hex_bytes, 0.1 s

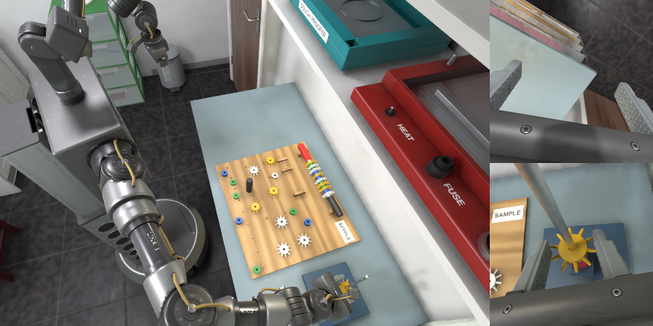R 311 879 132, 69 65 32, 42 0 -91, 49. L -321 683 887, 0 100 0, -54 0 84, 110. Base. Camera 1017, 1 83 55, 100 -1 0

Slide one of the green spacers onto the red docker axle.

8017F47848008008008D0800800800800800800000800800800
